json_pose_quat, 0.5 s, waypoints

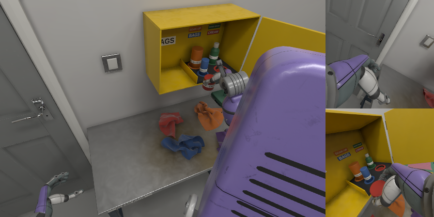R 594 -329 381, 73 22 -64, 29 -96 0, 48, tips 15 15 124, 21 78 125, 4 79 126, -12 74 122. L 450 316 172, 43 -75 -50, -87 -50 0, 80, tips 15 1 125, 21 -94 125, 4 -94 125, -13 -95 122. Base. Camera 89 118 824, 65 -28 -70, -38 -92 2
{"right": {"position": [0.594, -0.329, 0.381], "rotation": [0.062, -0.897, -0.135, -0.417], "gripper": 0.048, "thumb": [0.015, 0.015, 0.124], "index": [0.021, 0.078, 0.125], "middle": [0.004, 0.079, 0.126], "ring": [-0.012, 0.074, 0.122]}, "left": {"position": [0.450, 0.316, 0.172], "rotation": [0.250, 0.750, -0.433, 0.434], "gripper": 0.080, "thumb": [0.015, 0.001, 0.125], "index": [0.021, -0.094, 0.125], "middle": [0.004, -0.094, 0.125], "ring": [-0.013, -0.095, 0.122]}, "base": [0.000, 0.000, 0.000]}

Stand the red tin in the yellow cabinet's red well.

{"right": {"position": [0.642, -0.468, 0.394], "rotation": [0.025, -0.906, -0.051, -0.419], "gripper": 0.033, "thumb": [0.015, 0.037, 0.120], "index": [0.021, 0.065, 0.123], "middle": [0.004, 0.071, 0.124], "ring": [-0.013, 0.072, 0.121]}, "left": {"gripper": 0.081, "thumb": [0.015, 0.001, 0.124]}}
